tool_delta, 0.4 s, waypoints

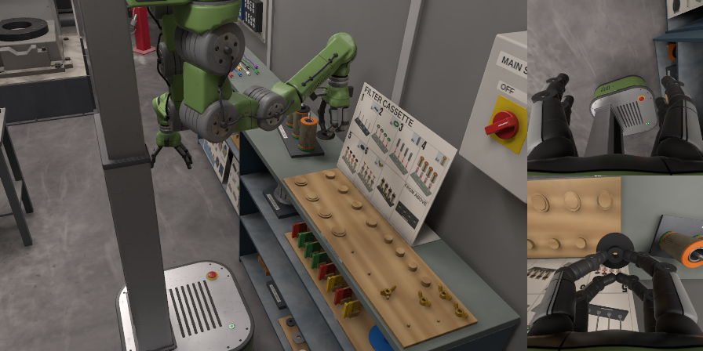R 231 689 1260, 0 100 -1, -36 1 93, 19, tips 18 -17 146, 18 18 146, -18 7 143, -18 -6 143. L -335 1015 1543, 0 100 0, 100 0 -1, 126, tips 18 74 147, 18 -74 147, -18 -74 147, -18 74 147. Base. Camera 1622, 2 57 82, 100 -3 0

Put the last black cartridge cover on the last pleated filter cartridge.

R483614480499500500485t500509497i500487496m500498499r500502499 L500500500 B500500500
